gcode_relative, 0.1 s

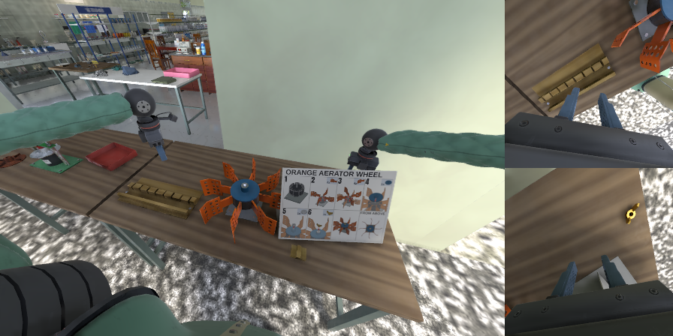R 849 -285 119, -1 0 -100, -19 -98 0, 46. L 567 531 283, -1 0 -100, -70 -71 1, 36. Base. Camera 143 26 697, 72 21 -66, 28 -96 0

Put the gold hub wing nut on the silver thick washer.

T1 G91 G1 X6.0 Y-21.6 Z-7.1 A0.2 B-0.1 C-0.5 S46.1
